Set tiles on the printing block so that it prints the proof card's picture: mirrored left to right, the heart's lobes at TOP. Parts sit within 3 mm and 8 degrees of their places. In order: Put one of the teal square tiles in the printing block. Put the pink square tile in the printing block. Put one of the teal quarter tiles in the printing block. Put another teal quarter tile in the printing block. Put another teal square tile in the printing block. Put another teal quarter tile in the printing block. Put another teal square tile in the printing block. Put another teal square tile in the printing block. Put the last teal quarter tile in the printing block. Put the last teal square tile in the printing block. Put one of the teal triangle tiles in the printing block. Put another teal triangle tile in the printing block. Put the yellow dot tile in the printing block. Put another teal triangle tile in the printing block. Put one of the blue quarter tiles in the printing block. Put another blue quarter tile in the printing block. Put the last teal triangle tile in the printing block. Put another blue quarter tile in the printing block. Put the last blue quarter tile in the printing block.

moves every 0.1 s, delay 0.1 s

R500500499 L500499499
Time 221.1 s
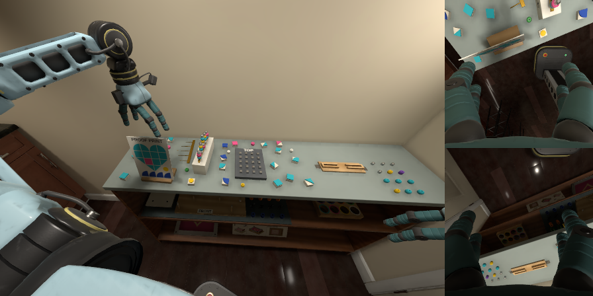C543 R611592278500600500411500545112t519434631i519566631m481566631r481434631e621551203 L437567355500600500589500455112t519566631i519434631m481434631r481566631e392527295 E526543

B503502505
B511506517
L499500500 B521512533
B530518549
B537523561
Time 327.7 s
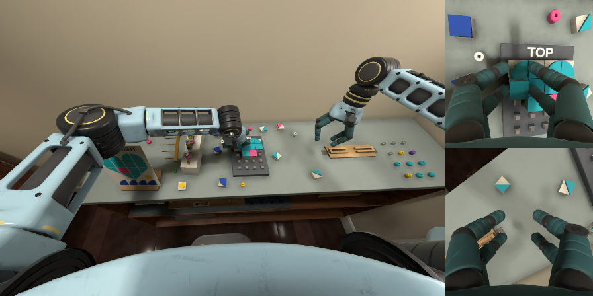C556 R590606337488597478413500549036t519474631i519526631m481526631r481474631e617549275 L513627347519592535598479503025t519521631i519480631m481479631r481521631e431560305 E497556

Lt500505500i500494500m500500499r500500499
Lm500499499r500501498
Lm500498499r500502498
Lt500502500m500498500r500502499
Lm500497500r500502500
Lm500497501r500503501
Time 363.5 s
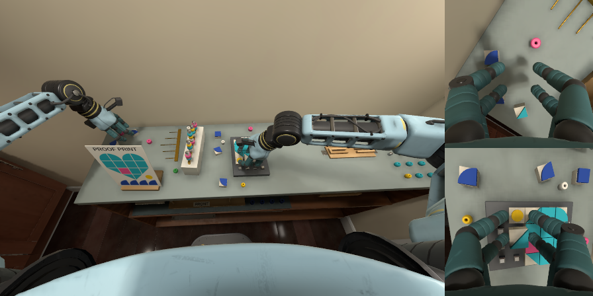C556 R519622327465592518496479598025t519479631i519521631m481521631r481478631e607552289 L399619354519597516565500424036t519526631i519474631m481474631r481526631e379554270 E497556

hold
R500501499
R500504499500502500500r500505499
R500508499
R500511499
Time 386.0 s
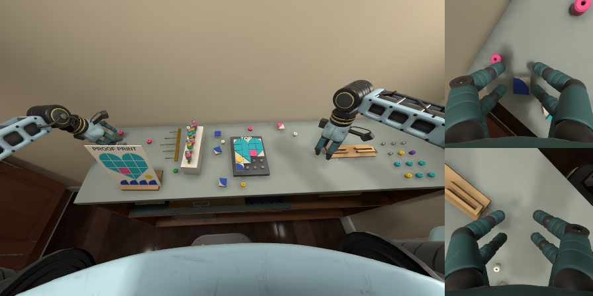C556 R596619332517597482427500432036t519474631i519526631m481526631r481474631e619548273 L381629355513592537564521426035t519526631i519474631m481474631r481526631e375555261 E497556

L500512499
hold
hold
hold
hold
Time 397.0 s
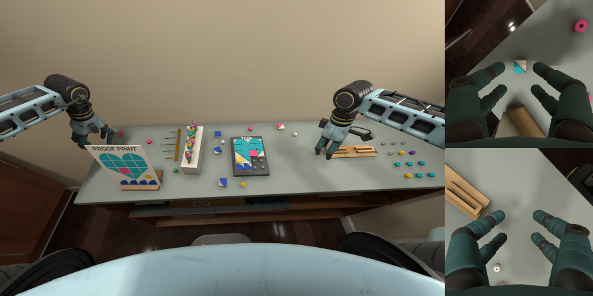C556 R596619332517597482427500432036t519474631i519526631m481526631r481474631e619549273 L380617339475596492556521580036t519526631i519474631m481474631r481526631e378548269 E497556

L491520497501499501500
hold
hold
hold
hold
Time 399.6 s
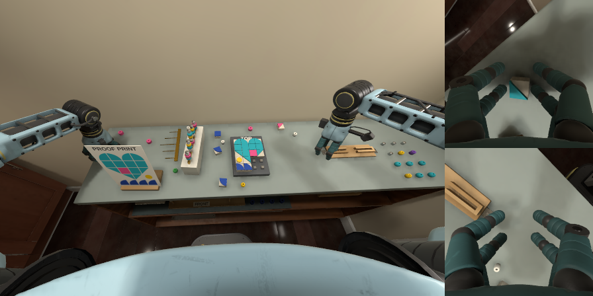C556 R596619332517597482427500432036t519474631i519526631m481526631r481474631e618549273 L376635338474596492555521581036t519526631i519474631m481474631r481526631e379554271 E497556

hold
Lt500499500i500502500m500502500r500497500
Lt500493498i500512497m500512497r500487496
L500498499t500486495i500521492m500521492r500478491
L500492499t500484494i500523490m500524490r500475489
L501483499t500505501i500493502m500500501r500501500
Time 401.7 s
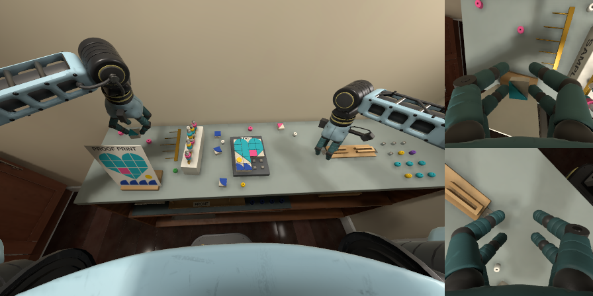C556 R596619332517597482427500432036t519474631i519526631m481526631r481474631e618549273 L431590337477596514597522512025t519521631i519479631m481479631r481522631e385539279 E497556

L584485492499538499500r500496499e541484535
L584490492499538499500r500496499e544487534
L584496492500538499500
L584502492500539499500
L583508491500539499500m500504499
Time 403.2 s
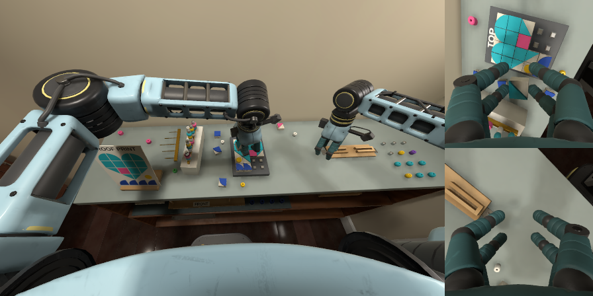C556 R596619331517597482427500432036t519474631i519526631m481526631r481474631e618549273 L520606330510597524524521405025t519521631i519479631m481479631r481521631e439545306 E497556

L533540495501515498500m500505498
L522530496501510498500
L513519497500506498500
Lm500505499r500495499
hold
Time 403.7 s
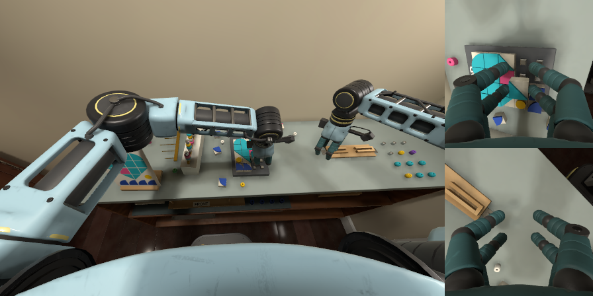C556 R596619331517597482427500432036t519474631i519526631m481526631r481474631e618549273 L534621328516596521504521402025t519521631i519479631m481479631r481521631e450553305 E497556

hold
hold
L499500499
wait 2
L498500499
hold
Lr500494499
hold
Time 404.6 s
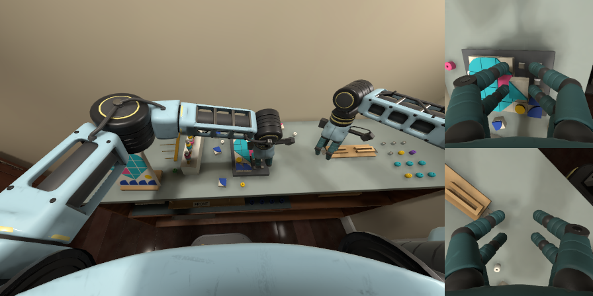C556 R596619331516597482427500432036t519474631i519526631m481526631r481474631e618549273 L534622328517596521503521402025t519521631i519479631m481479631r481521631e451554305 E497556

hold
L498503499
L499507499500499500500
L499511499
L499513499
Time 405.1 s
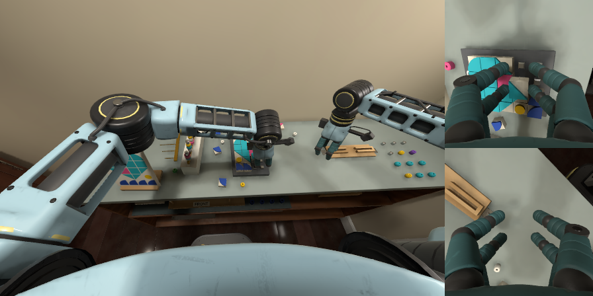C556 R596619331516597482427500432036t519474631i519526631m481526631r481474631e618549273 L534623328517596521504521402025t519521631i519479631m481479631r481521631e451554305 E497556

L498511499
L497509500
hold
hold
Lm500506499
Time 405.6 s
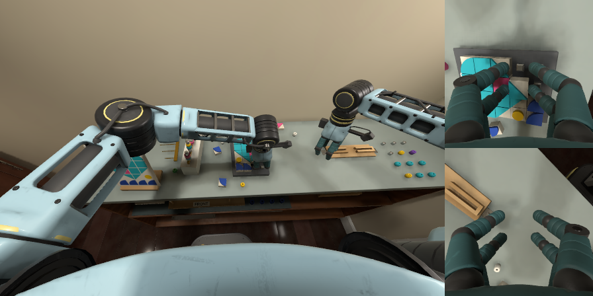C556 R596619331516597482427500432036t519474631i519526631m481526631r481474631e618549273 L534627328516596521504520402025t519521631i519479631m481479631r481521631e451556304 E497556

hold
hold
Lt500505500i500495500m500500499r500500499
Lm500498499r500501499
Lm500498499r500502499
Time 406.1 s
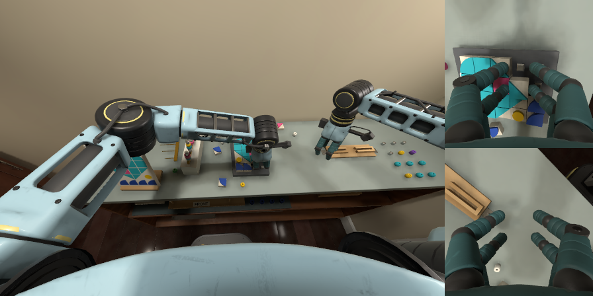C556 R596619331516597482427500432036t519474631i519526631m481526631r481474631e618549273 L534627328516596521504520402029t519523631i519477631m481478631r481522631e451557304 E497556

Lt500502500m500498499r500502499
Lm500497500r500503500
hold
Lm500498501r500502501
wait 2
L499491499
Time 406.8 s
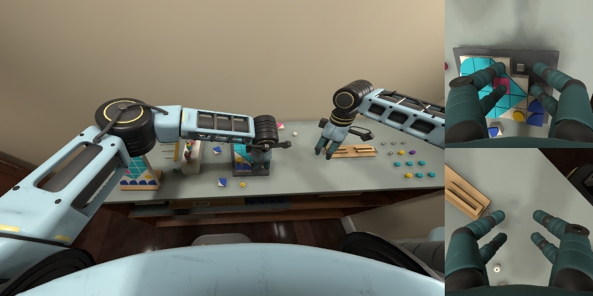C556 R596619331516597482427500432036t519474631i519526631m481526631r481474631e618549273 L534627328516596521504520402035t519526631i519474631m481474631r481526631e451557304 E497556

R498498498500499500500 L498482499
R495493498500496500500 L494467499500500499500
R489487496499492500500 L487455499500500498500
R478481494499485500500 L478440499499500497500
R466479492498476500500 L468430499498500496500
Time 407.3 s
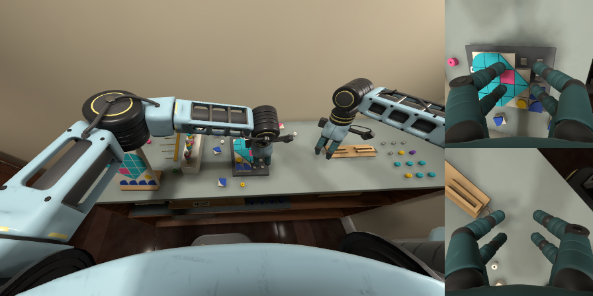C556 R594617331517597483430499428036t519474631i519526631m481526631r481474631e618549273 L532618328518596521505521402035t519526631i519474631m481474631r481526631e448553305 E497556

R452480489497466500500e492492515 L461423499497500495500e469478503
R440483487495457500500e487491522 L455421499496500494500e448470497
R432488485494451499500e482492530 L450422499496500493500
R428492484494449499500e477494535 L444425499496500492500
R425495484495448499500e472495538 L436432499495500491500
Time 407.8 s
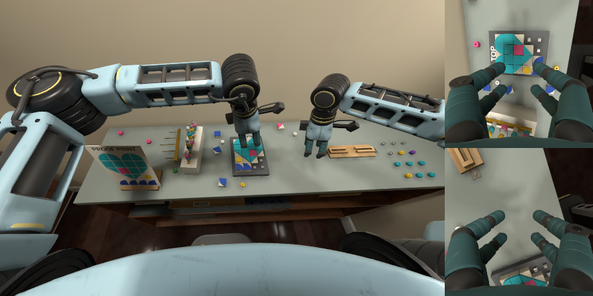C556 R575610327525596488473496404036t519474631i519526631m481526631r481474631e615546279 L517589329525595518506516402035t519526631i519474631m481474631r481526631e430542305 E497556

R424498484495448498500e465494542 L429442499495500490500
R424501483495448498500 L420457499494499489500
R423503484496448497500 L414469499494499488500
R423506483496449497500 L409482499494498487500
R423508482497450496500 L408490499494498487500
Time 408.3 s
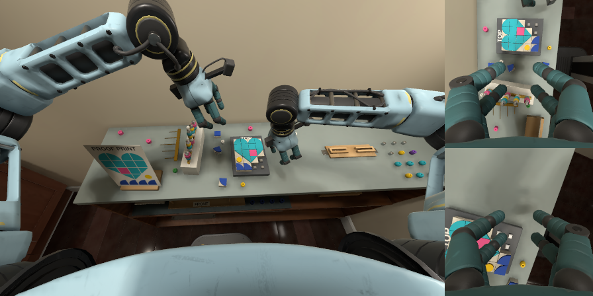C556 R547610322532595502540489409036t519474631i519526631m481526631r481474631e602544294 L490570329538592512509509401035t519526631i519474631m481474631r481526631e404539296 E497556

R423510481498450496500 L416498499494498489500e442518444
R423512481498450496500 L429504499495499490500e457512450
R424516480499450496500 L448510499496499493500e470509461
R427520480499452496500 L465513499e481509473
R435523482500458497500 L481511499
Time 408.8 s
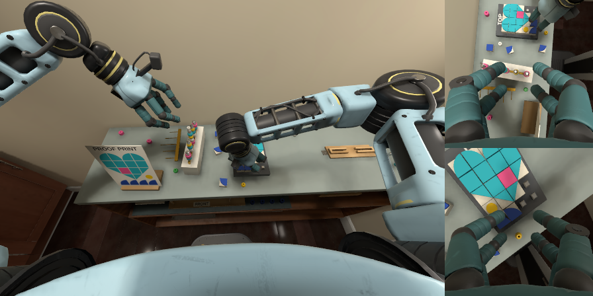C556 R518615316531593521586482453036t519474631i519526631m481526631r481474631e578545309 L463570329551586507512501401035t519526631i519474631m481474631r481526631e382546276 E497556

R446525485500465498500 L491507499499500499500
R461525488501474499500
R475523492501483500500
R487516495
R495509498500495501500
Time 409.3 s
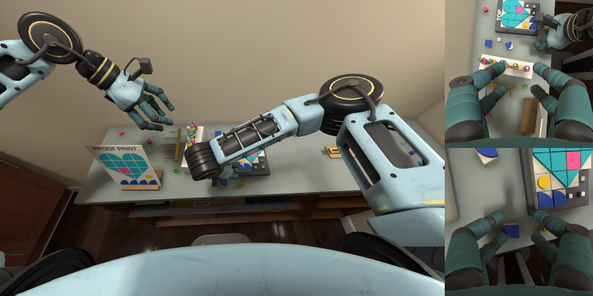C556 R500624312524592532597479490036t519474631i519526631m481526631r481474631e558549312 L459573329552585506512500401035t519526631i519474631m481474631r481526631e380547272 E497556

R498503499500498501500
R500501499
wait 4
L502499499
L504499499
hold
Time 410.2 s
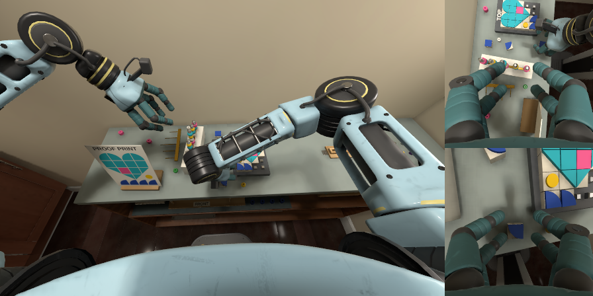C556 R499625311522592533598479493036t519474631i519526631m481526631r481474631e557550312 L459573329552585506512500401035t519526631i519474631m481474631r481526631e380547272 E497556

hold
hold
hold
R502504499 L501499498
R502509499
R502516499500501500500
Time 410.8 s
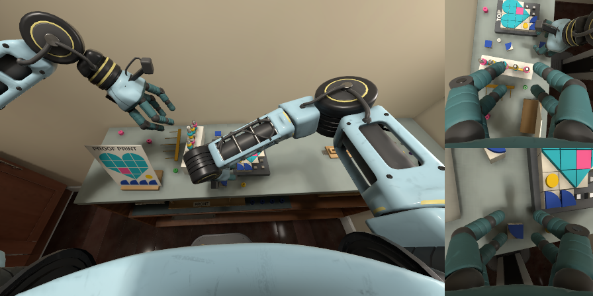C556 R499625311522592533598479492036t519474631i519526631m481526631r481474631e557550312 L460572329552585506512500401035t519526631i519474631m481474631r481526631e380547273 E497556

R502520499 L501499499
R501521499
R501519498
R501513499
hold
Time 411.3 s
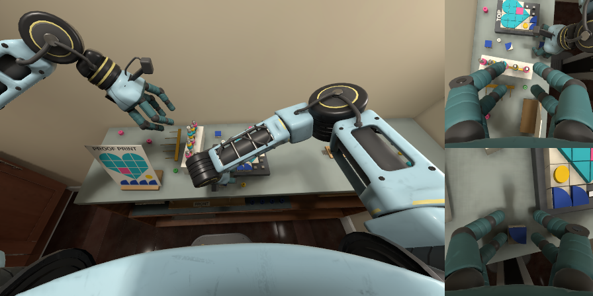C556 R499632311523592532597479492036t519474631i519526631m481526631r481474631e556554312 L459572329552585506512500401035t519526631i519474631m481474631r481526631e380547272 E497556

hold
hold
hold
Rt500505500i500496500m500495500r500505500
hold
Ri500496500
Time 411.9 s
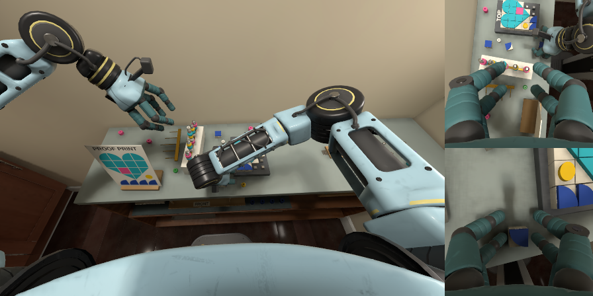C556 R499634311522592532597479492035t519475631i519526631m481525631r481475631e555555311 L459572329552585506512500401035t519526631i519474631m481474631r481526631e380547272 E497556

Rt500502499i500497499m500496499r500504499
R501498499t500508497i500487496m500486495r500514495
R501491499t500514495i500478492m500477491r500523491
R501482499500501500500t500513495i500480492m500477490r500523490
R502471500500505500500t500493503i500508504m500501501r500500501
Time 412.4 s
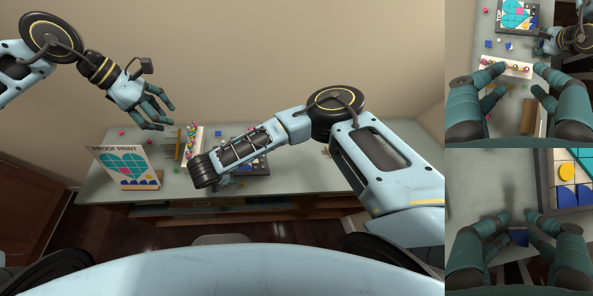C556 R499634311522592532597479492011t519486628i519513628m481520630r481480630e555555312 L459572329552585506512500401035t519526631i519474631m481474631r481526631e380547272 E497556

R505463501500513500500i500515506r500499501
R511463504500528500500
R519467506499543500500
R526473508499554500500t500499500e517495500
R531479509499559500500r500502500e520497499
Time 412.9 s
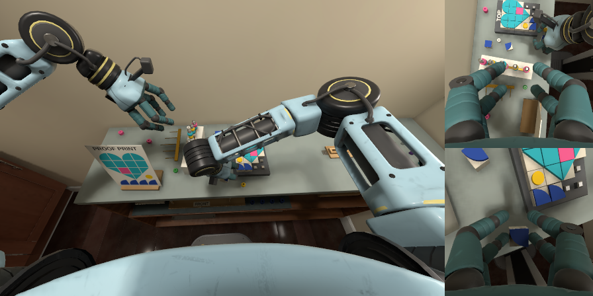C556 R502622312529592526593480470024t519479631i519519631m481522631r481478631e558550312 L459572329552585506512500401035t519526631i519474631m481474631r481526631e380547273 E497556

R534484508500561500500e523489499
R535487507500561500500e527490498
R535491506500562499500m500498500r500502500e531493496
R534493506500562499500e535499494
R533495506500562499500r500503499e536504492
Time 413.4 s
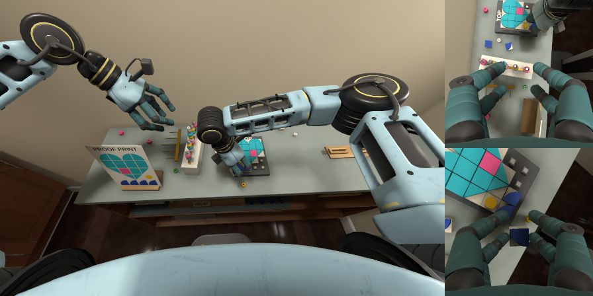C556 R514616315538593498544480413025t519479631i519520631m481522631r481478632e568548311 L459573329552585506512500401035t519526631i519474631m481474631r481526631e380547272 E497556

R532497505500562500500e541503489
R530499504500562500500m500497499
R529501503500562500500
R526504502499562499500
R522506502499562499500
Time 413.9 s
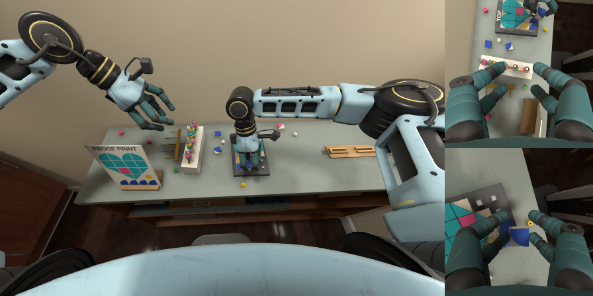C556 R525614316524593471466480408025t519479631i519520631m481522631r481479631e583549307 L459572329552585506512500401035t519526631i519474631m481474631r481526631e380547272 E497556

R519508501499562500500m500497499r500503499
R515510501499561500500
R512511500499555500500
R508512500499547500500
R505511500499536500500m500497499
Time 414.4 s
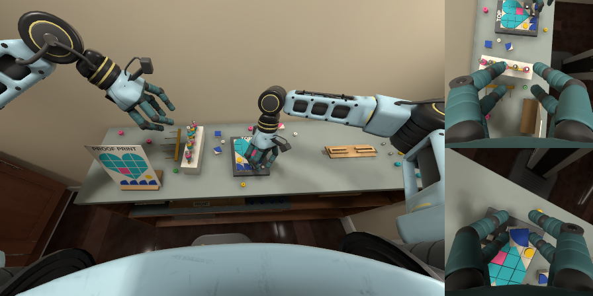C556 R531618317495592462410479462025t519479631i519520631m481521631r481479631e598552298 L459572329552585506512500401035t519526631i519474631m481474631r481526631e380547272 E497556

R502510499499527500500r500504499
R501507499500516500500
hold
hold
R500500499500501500500
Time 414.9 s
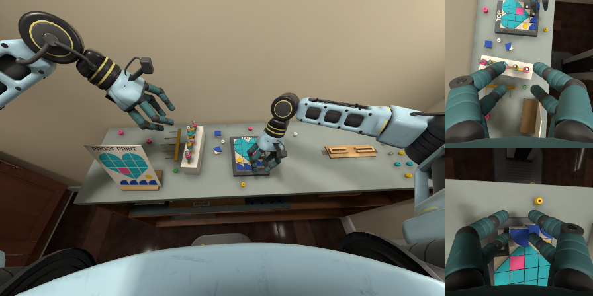C556 R532621317482592465402479496025t519479631i519520631m481521631r481479631e603554293 L459572329552585506512500401035t519526631i519474631m481474631r481526631e380547272 E497556

Rm500496499
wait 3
R500504499r500505498
R500508499500499500500
R500512498
R500513499
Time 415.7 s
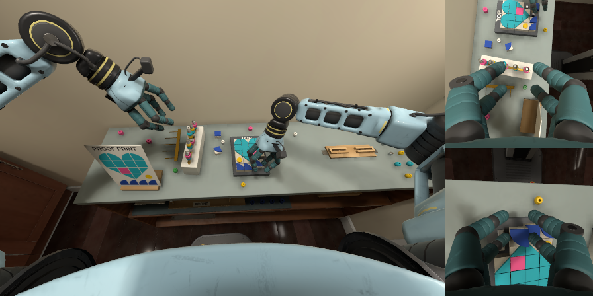C556 R532622317482592465402479496025t519479631i519520631m481521631r481479631e603555293 L459572329552585506512500401035t519526631i519474631m481474631r481526631e380547272 E497556

R499511500
R499509501
Rr500505499
hold
hold
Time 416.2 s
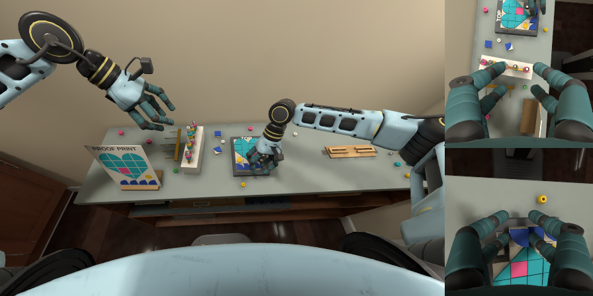C556 R532626318482592465402479496025t519479631i519520631m481521631r481479631e602557294 L459572329552585506512500401035t519526631i519474631m481474631r481526631e380547272 E497556

R500500499
Rm500495499
Rr500505499
Rt500495500i500506500m500501500r500499500
R500499499m500502500r500498500
Rm500503500r500498500
Rr500498500
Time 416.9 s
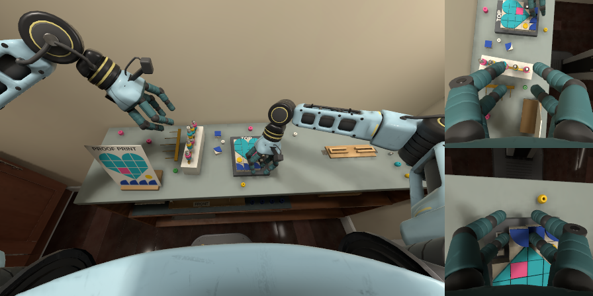C556 R532627318482592465402479496034t519475631i519525631m481523631r481477631e602557294 L459572329552585506512500401035t519526631i519474631m481474631r481526631e380547272 E497556

Rm500503500r500497500
hold
Rr500498500
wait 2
R500493499
R499485499e499491502
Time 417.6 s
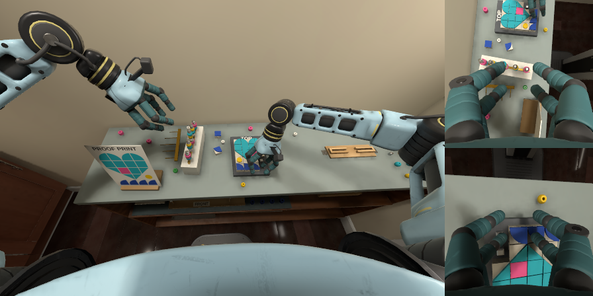C556 R532627318482592465402479496036t519474631i519526631m481526631r481474631e602557294 L459572329552585506512500401035t519526631i519474631m481474631r481526631e380547272 E497556

R494475502500505499500
R487469506499511498500
R474471513497522496500
R461477520495531495500
R452486525492539495500
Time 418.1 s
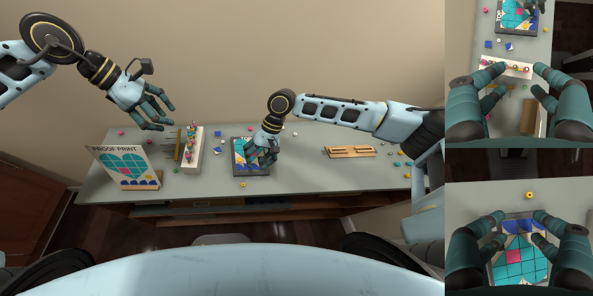C556 R527618320480592466402482509036t519474631i519526631m481526631r481474631e601553296 L459573329552585506512500401035t519526631i519474631m481474631r481526631e380547273 E497556

R448492528491542495500
R447498529491544496500e465501521
R448503530491545497500e465501519
R448507531491545499500
R450511531491545500500
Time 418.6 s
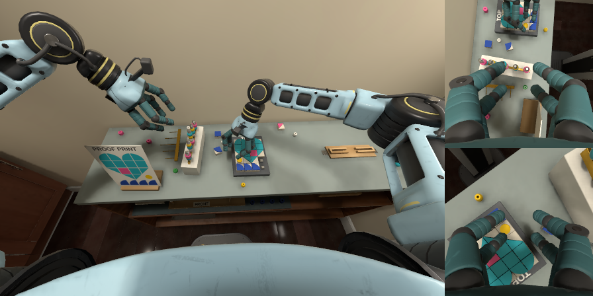C556 R507616331468590470421492561036t519474631i519526631m481526631r481474631e588553304 L459572329552585506512500401035t519526631i519474631m481474631r481526631e380547272 E497556

R456515528492540501500
R463519523494534501500
R474520517496525501500
R483519511498517501500
R492514506
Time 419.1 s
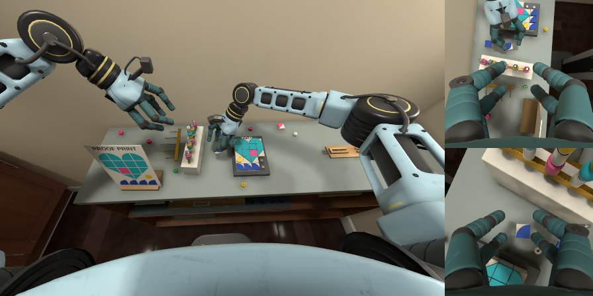C556 R492621341456587479457500590036t519474631i519526631m481526631r481474631e577557308 L459572329552585506512500401035t519526631i519474631m481474631r481526631e380547272 E497556

R497508502500505501500
hold
hold
hold
R500505499
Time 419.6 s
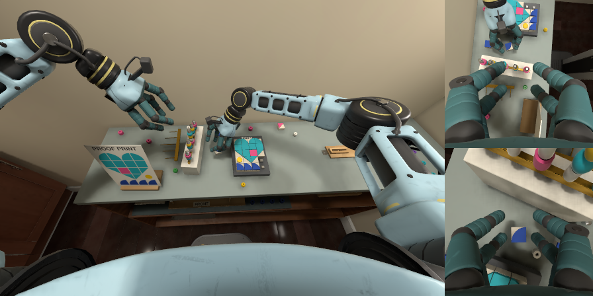C556 R490624342454587481462500593036t519474631i519526631m481526631r481474631e576559308 L459572329552585506512500401035t519526631i519474631m481474631r481526631e380547272 E497556

R500510499
R500517499500499500500
R501522498
R501523499
R501521498
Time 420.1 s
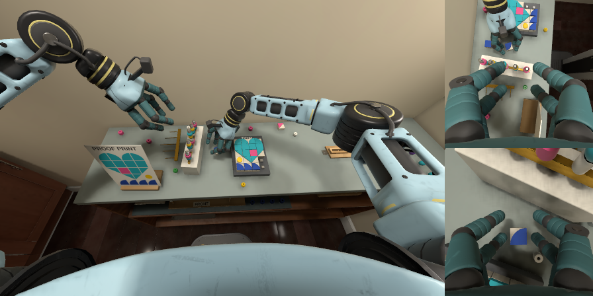C556 R490629342454587481462500592036t519474631i519526631m481526631r481474631e575561308 L459572329552585506512500401035t519526631i519474631m481474631r481526631e380547272 E497556

R501514499
hold
hold
hold
hold
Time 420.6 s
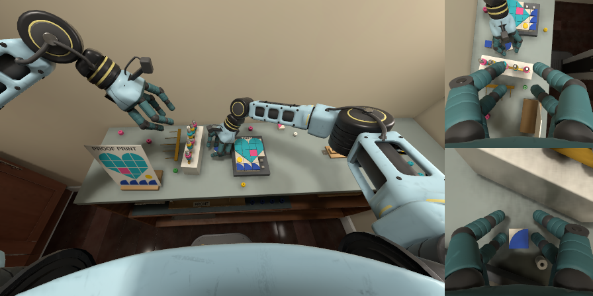C556 R490634342454587481462500592036t519474631i519526631m481526631r481474631e574564308 L459572329552585506512500401035t519526631i519474631m481474631r481526631e380547272 E497556

Rt500505500i500496500m500495500r500505500
hold
Ri500496500
Rt500503499i500495499m500495499r500505499
R500498499t500508497i500487496m500486495r500514495
R500491499t500500501i500499500m500499500r500501500e500493501
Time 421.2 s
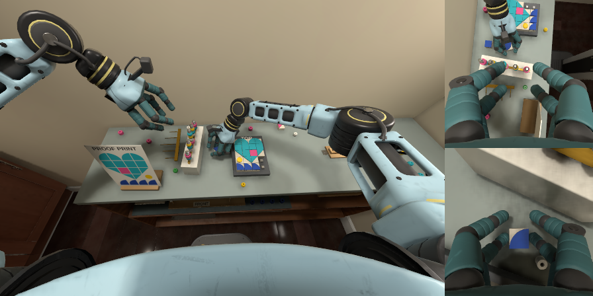C556 R490634342454587481462500592025t519480631i519521630m481521631r481479631e574564308 L459572329552585506512500401035t519526631i519474631m481474631r481526631e380547272 E497556

R501482499t500498501i500502501e500489503
R503470498500497500500
R506462495500491500500
R514461491500477500500
R523465486500462500500
